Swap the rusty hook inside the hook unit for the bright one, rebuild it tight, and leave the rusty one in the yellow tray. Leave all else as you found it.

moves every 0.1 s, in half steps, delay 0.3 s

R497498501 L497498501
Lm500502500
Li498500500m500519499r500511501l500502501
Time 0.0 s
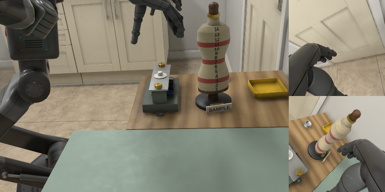C529 R501563448500600500596500527096t515488623i521606624m504606625r487607622l472604602e403518419 L515577571500600500404500473096t515512623i521394624m504394625r487393622l472396602e456548634

Li496500500m500544485r500542494l502524507
Li495500500m501556462r502564467l506554496
R498496503 Lm502542456r503552448l507562468
Li498500500m502519468r502524453l504538454
Lm501504487l502512463
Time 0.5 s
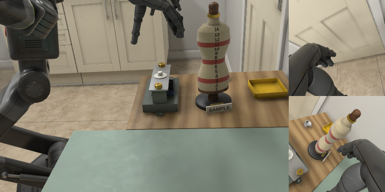C529 R501563448500600500596500527096t515488623i521606624m504606625r487607622l472604602e403518419 L515577571500600500404500473081t515512623i517394624m504438610r488436614l474422609e456548634

Lm501501494l500499483
Lm500500495r500500498
Rm500498500 Lr500500498
Ri498500500m500481499r500489501l500498501 Ll501500499
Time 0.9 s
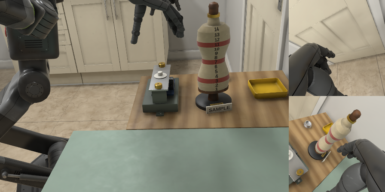C529 R501563448500600500596500527096t515488623i521606624m504606625r487607622l472604602e403518419 L515577571500600500404500473072t515512623i516395624m506456578r490460568l478461562e456548634

Ri496500500m500456485r500458494l502476507
Ri495500500m502444462r502436467l506446496
Rm502458456r503448447l507438468
Ri498500500m502481468r502475456l504462454
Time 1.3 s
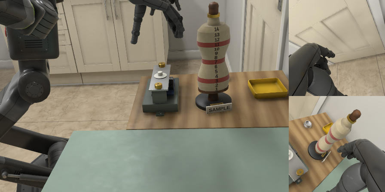C529 R501563448500600500596500527092t515488623i519606624m504585623r487591622l472598605e403518419 L515577571500600500404500473072t515512623i516394624m506457574r490460566l479461560e456548634

Rl502488462
Rm500499494l500500484
Rm500500495r500501495l501500494
R497500501l500500498
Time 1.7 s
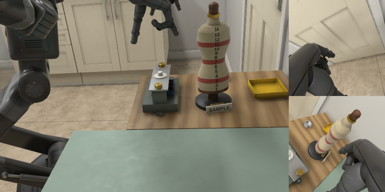C529 R501563448500600500596500527071t515488623i516605624m506543579r490539571l478539565e403518419 L515577571500600500404500473072t515512623i516394624m506457574r490460566l479461560e456548634

R497508498500502500500e499510494
R492522495502504501500e497524489
R488540493501506503500e496540483
R486556496502508504500e497554479 L499498502
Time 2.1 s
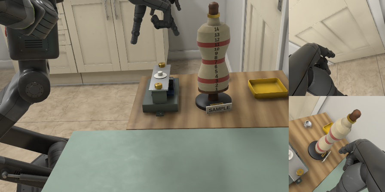C529 R501563448500600500596500527072t515488623i516605624m506543574r490540567l478539560e403519419 L515577571500600500404500473072t515512623i516394624m506457574r490460566l479461560e456548634

R486568503501508506500e502564478
R490572513502506504500e508572476
R492572524501504503500e514574478
R499568535e522574480
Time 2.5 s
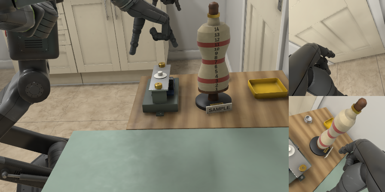C529 R499573447498600502597502522072t515488623i516605624m506543574r490540566l478539560e402528416 L515577571500600500404500473072t515512623i516394624m506457574r490460566l479461560e456548634

R502560542498500499500e526566485
R505548545498498496500e530560490
R506534544496498495500e526546493
R506522536496498495500e522532495
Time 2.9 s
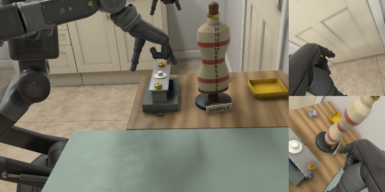C529 R498587452497600502598503521072t515488623i516605624m506543574r490540566l478539560e406541412 L515578571500600500404500473072t515512623i516394624m506457574r490460566l479461560e456548634

R503514525498498496500e515522498
R500504514
hold
hold
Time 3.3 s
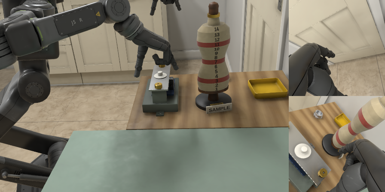C529 R500592459500600500598500522072t515488623i516605624m506543574r490540566l478539560e410548411 L515577571500600500404500473072t515512623i516394624m506457574r490460566l479461560e456548634

hold
hold
hold
R496496502
R496494502
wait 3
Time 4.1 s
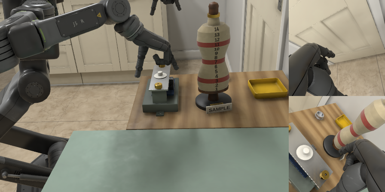C529 R500592460500600500598500522072t515488623i516605624m506543574r490540566l478539560e411549411 L515577571500600500404500473072t515512623i516394624m506457574r490460566l479461560e456548634

Rt500503501i500498501 L493502484500510500500t500497501i500502501
R499498502498498499500t500508501i500492501 L492506464500520500500t500492501i500508501
Rt500511501i500489501 L489510439500530500500t500489501i500511501
Rt500512501i500488501 L487512426500536500500t500488501i500512501
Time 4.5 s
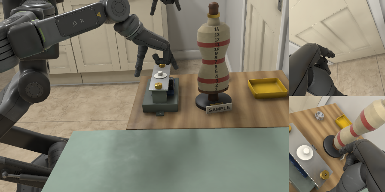C529 R500592460500600500598500522071t515488623i516605624m506543574r490540566l478539560e411549411 L515578571500600500403500474071t515512623i516395624m506457574r490460566l479461560e456548634

R497498501t500512500i500487500 L485514418498542499500t500488500i500513500
Rt500512500i500487500 L485516418498542499500t500488500i500513500
Rt500511500i500488500 L485516418498542499500t500489500i500512500e512508462
Rt500512500i500488500 L483514417500542500500t500488500i500512500
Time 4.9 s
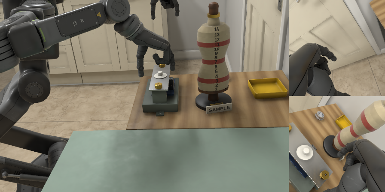C529 R500592460500600500597500523049t515502625i516590626m506543574r490540566l478539560e411549411 L513580558499600500400500496050t515498625i516410626m506457574r490460566l479461560e458551628

Rt500510500i500488500 L485514418500542500500t500489500i500512500
Rt500509500i500493500 L485516418498542499500t500491500i500507500
Rt500509500i500495500 L485516418498542499500t500492500i500505500e510506457
Rt500504499i500493499 L485514418498542499500t500496499i500507499e509484456
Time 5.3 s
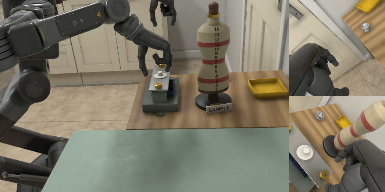C529 R500592460500600500597500523027t515516625i516574625m506543574r490540566l478539560e410549411 L511583542499600501403499524028t515484625i516426625m506457574r490460566l479461560e460552621

Rt502524493i503472491m500500498r500501498l501501498 L487512419500542500500t502476493i503527491m500500498r500499498l500500498e507464455
Rt500502500i499499500m500500501r500501500l501500500 L485514418500542500500t500498500i499501500m500500501r500499500l500500499e505460451
Rt501517496i502487496m500500499r500500498l500500499 L485514418498542499500t501482495i502514495m500500499r500500499l500500499e504468444
Rt499490503i498515504m500500501r500500501l500500501 L485514418498542499500t499510503i498485504m500500501r500500501l500500501e502480444
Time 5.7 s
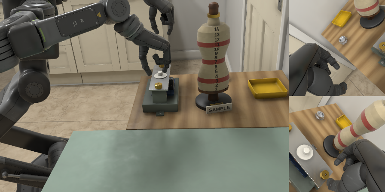C529 R500592460500600500597500523010t516527623i516562624m506543573r490540566l478539559e411549411 L508587526500600500413499549011t516473623i516438624m506457574r490460565l479461559e462550613

L485514418498542499500i499490502e501488437
L486516421498542499500t499512503r500500501e502504433
L487512431498536499500
L491508447498528499500
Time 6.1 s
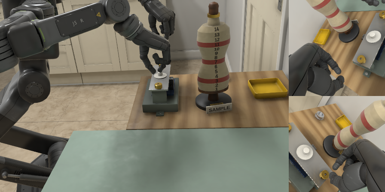C529 R500592460500600500597500523009t515530624i516564625m506543574r490540566l479539559e411549411 L506590510500600501430499571009t515470624i516436624m506457574r490460565l478461559e463546602

L493504470500516500500
hold
L497498501
hold
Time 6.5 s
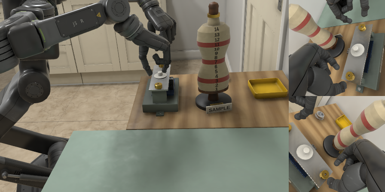C529 R500592460500600500597500523016t515525624i515568625m506543574r490540566l479539560e411549411 L505592499500600500445500584016t515475624i515431625m506457574r490460566l478461560e463548593

hold
hold
hold
L496496502
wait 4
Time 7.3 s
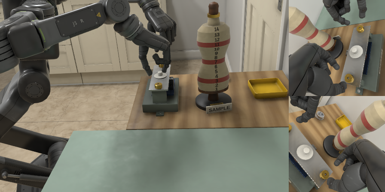C529 R500592460500600500597500523016t515525624i515568625m506543574r490540566l479539560e411549411 L504592499500600500445500584016t515475625i515431625m506457574r490460566l478461560e463548593

R500498504 L499498506
R501498510 L499498509 B500498498
R501498517500498500500 L499498516 B500497496
R502498520 L500498519500498500500 B500495494
R504498524500496500500 L500498526500496500500 B500494493
R504496531 L499496532 B500492492
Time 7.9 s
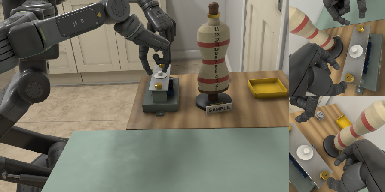C529 R500592460500600500597500523016t515525624i515568625m506543574r490540566l479539560e411549410 L504592499500600500446500584016t515475625i515431625m506457574r490460566l478461560e463548593

R506496536500496500500 L500498538500496500500 B499492491
R507498542500496500500 L500498542500496500500 B499491489
R508498547500494500500 L501498548500494500500 B499490488
R509498550500494500500 L499496551500494500500 B500488487
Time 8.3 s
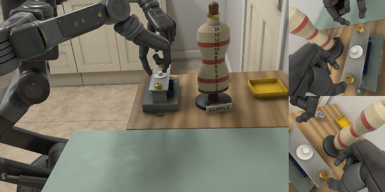C529 R500592460500600500597500523016t515525624i515568625m506543574r490540566l479539560e414549407 L504592499500600500446500584016t515475625i515431625m506457574r490460566l478461560e465548594

R511498554500494500500 L501498555500494500500e498492548 B500487486
R511498558500492500500 L501498559500494500500 B499486484
R511498561500492500500 L501498562500492500500 B499485483
R511496566500492500500 L499496566500492500500 B499485483
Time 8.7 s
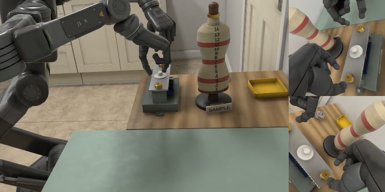C529 R500592460500600500597500523016t515525624i515568625m506543574r490540566l479539560e418551402 L504592499500600500445500584016t515475625i515431625m506457574r490460566l478461560e468548595

R512496568500492500500 L500496568500492500500 B499484482
R514498572500492500500 L504498573500492500500 B499484481
R511498573500492500500 L503498575500492500500 B499483480
R513498574500492500500 L500498575500490500500e486494564 B499482480
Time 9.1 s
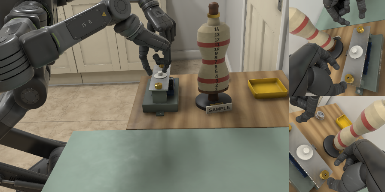C529 R500592460500600500597500523016t515525624i515568625m506543574r490540566l479539560e425553395 L504592499500600500445500584016t515475625i515431625m506457574r490460566l478461560e471548596

R514496577500490500500 L500498575500490500500e484494568 B499482480
R515496575501490498500e575506528 L500496575500492500500e482496567 B499482480
R514498577500490500500e575506530 L503498579502492501500e482502567 B499482480
R514496577500492500500e573504534 L502498581502492501500e480500566 B499482480
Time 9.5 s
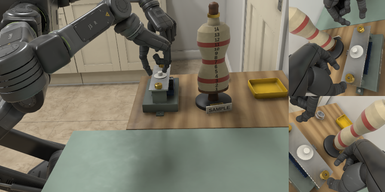C529 R500592460500600500597501523016t515525624i515568625m506543574r490540566l479539560e432556390 L504592499500600500445500584016t515475625i515431625m506457574r490460566l478461560e474547597

R512498576500492500500 L502498577500490500500e478498562 B499483480
R514496577499492497500 L502498577500490500500 B499483480
R512498576498490499500 L500498575500490500500 B499483480
R512498571500490500500 L500498573500492500500 B499483481
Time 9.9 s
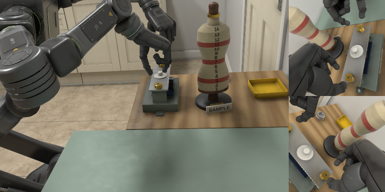C529 R500592460499600500597501523016t515525624i515568625m506543574r490540566l479539560e439557386 L504592499500600500445500584016t515475625i515431625m506457574r490460566l478461560e475547597

R513498569500492500500 L502498569500492500500 B499483481
R513498567501492498500 L503496568500492500500 B499484482
R511498566500492500500 L502498565500492500500 B499485483
R510498560500492500500 L500498564500494500500 B500486484
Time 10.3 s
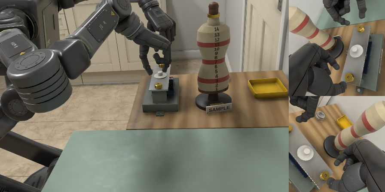C529 R500592460500600500597500524016t515525624i515568625m506543574r490540566l479539560e445558383 L504592499500600500445500583016t515475625i515431625m506457574r490460566l478461560e475548597

R509496557500494500500 L499498558502494501500 B500487485
R509498553500494500500e542496535 L501498555502494501500e476496542 B500488486
R509498550500494500500 L500498549500494500500 B499489487
R508496545 L500498545500496500500 B499490489
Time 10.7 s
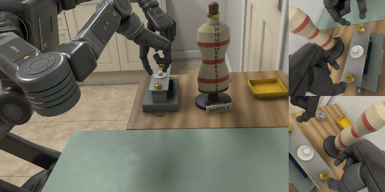C529 R500592460500600500597500524016t515525624i515568625m506543574r490540566l479539560e449559382 L504592499501600500445501584016t515475625i515431625m506457574r490460566l478461560e474549597

R506496539501496498500 L499498539500496500500 B499491490
R505498534501496498500 L499498535500496500500 B500492491
R504500528500496500500 L500498531500496500500 B500493492
R504498524 L500498523 B500494494
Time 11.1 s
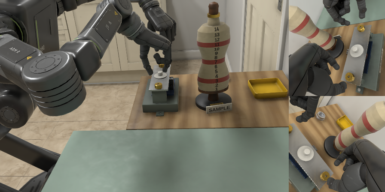C529 R500592461500600500597501523016t515525624i515568625m506543574r490540566l479539560e451559381 L504592500500600500445500584016t515475625i515431625m506457574r490460566l478461560e472549597

R503498518500498500500 L500498519500498500500 B500496496
R500496512 B500498497
R499498506 L499498506
L498498503
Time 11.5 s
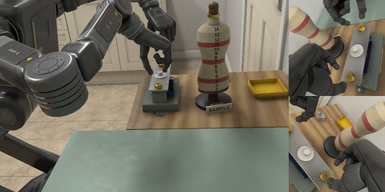C529 R500592461500600500597501523016t515525624i515568625m506543574r490540566l479539560e452559381 L504592500500600500445500584016t515475625i515431625m506457574r490460566l478461560e471550596

hold
hold
hold
R496514495 L499514494
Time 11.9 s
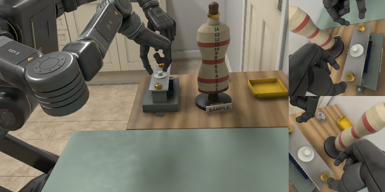C529 R500592461500600500597500524016t515525624i515568625m506543574r490540566l479539560e452559381 L504592500500600500445500583016t515475625i515431625m506457574r490460566l478461560e471550597

R495530492500502500500 L499532490500502500500
R494542491 L499544490
R495538492501502498500 L501540491
R495534497 L500534496
R498526499t500504500i500498500 L498528496t500496500i500501500
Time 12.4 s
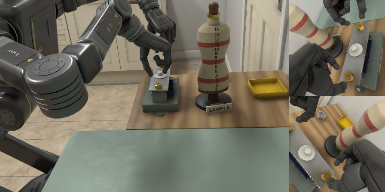C529 R500596460500600500597500523016t515525624i515568625m506543574r490540566l479539560e451562380 L504596499500600500446500584016t515475625i515431625m506457574r490460566l478461560e472552596

R497518501t500506500i500496500 L497518501t500494500i500503500
R500508500i500496500 L497508501
Rt500505500i500495500 Lt500498500i500503500
R498500499500496500500t500499500i500495500 L498498499500496500500t500501499i500504500
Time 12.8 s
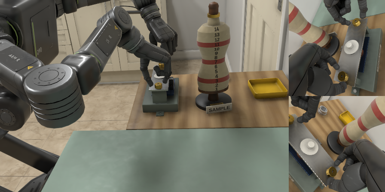C529 R500602460500600500597500522014t515527624i515568625m506543574r490540566l479539560e450565379 L505603498500600500446500584014t515473625i515432625m506457574r490460566l478461560e472555595

R498500499500470500500i500497500 L498500499500470500500
R498500499500440500500t501509497i501492497m500500499r500500499l500500499 L498500499500440500500i500504500
R498498499500420500500t501519494i502485494m500500497r500500497l500500497 L498498499500420500500i499500500e519492469
R497498501500420500500t502525491i504479491l501500497 L498496499501418498500t501491499i501508498m500500499r500500499l501500499
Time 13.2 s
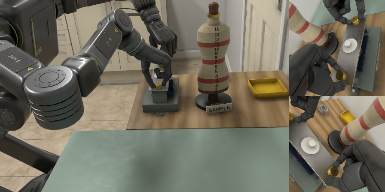C529 R500603460500600500597500524010t515529625i515564626m506543574r490540566l479539560e449565379 L505603498500600500444500583011t515472624i516436625m506457574r490460566l478461560e473555595

R497496501501446498500t501523492i504479492m500500497r500500497 L500496500501444498500t501483496i502515495m500500497r500500497l501500497
R499496502501474498500m500500497r500500497l501501498 Lt502477493i503521492
Ri503479492m500500497l501500498 L499496502i503519492m500500497r500500497
Rm500500497r500500497l500500498 Lt503477492i503520492m500500497r500500497l501500498
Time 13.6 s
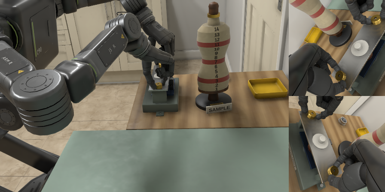C529 R500603460500600500575500566007t516531624i516563625m506543571r490540564l479539557e444565375 L505603498500600500412500548009t515471624i516438625m506457573r490460565l479461559e476554589

Rm500500497r500500497l500500498 Lm500500497l501499498
Lm500500497r500500497l500500498
Rm500500497r500501497l500501498 Lm500500497r500500497l500500498
L497496501
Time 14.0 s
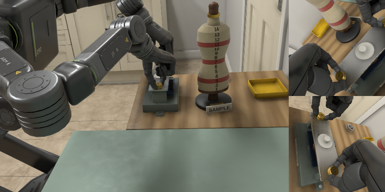C529 R500603460500600500571499570007t516531624i516563625m506543568r490540561l479540555e444565374 L505603498500600500410500543008t514470624i515439625m506456570r490460562l479461556e477554588

Lm500500497r500499497l500499498
Rm500501498r500501499l500501499
hold
Lm500499498r500499499l500499499
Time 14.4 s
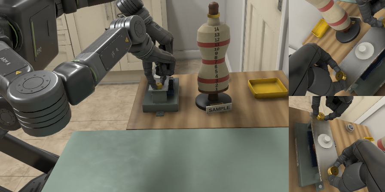C529 R500603460500600500571499570007t515531624i515563625m506544564r490541558l478541552e444565374 L505603498500600500410500543008t514470624i515439625m506456566r490460559l479460553e477554588

Rr499501499
R497496501500496500500t501520493i503481493m500501500l500500499 L497496501500496500500t503480494i503518494r500499499l500499499
R497496501500488500500t501518494i503483494r500501499 L497496501500488500500t503482494i503516494r499499499
R497498501500466500500t501517495i503484495 L497496501500466500500t503483495i503515495r499498499
R497498501500434500500t501516495i503485495 L498496499500434500500t503484495i502514495
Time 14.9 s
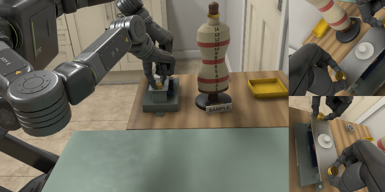C529 R500603460500600500571499571007t515531624i515563625m506545563r490542556l478542551e444565374 L505603498500600500409500542008t514470624i515439625m507455563r490458556l478459551e477554588

R499498502500408500500t500515495 L498496499500408500500e536496419
R499498502500398500500i502485496 L498498499500396500500t504485496
R497498501500394500500t500514496 L498496499500394500500t504486496i502513496e532470402
R497498501500394500500i501486496 L497498501500394500500e524442400
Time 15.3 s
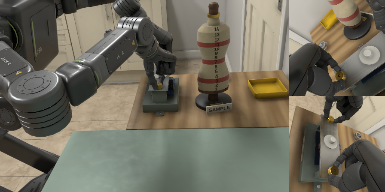C529 R500603460500600500541500591008t515531624i516563625m506545563r490543556l478542551e445566376 L505603498500600500400500508008t514470624i515438625m507455563r490457556l478458551e481555580

R497498501500394500500 L497496501503396499500e515416401
R497498501500394500500 L497496501503396499500e505422404
R499498502500410500500t500507498i501493498 L498496499502410501500t502493498i501507498e498434423
R499498502500440500500t500499500i501500500 L497496501500438500500t499500500i500501500e496456450
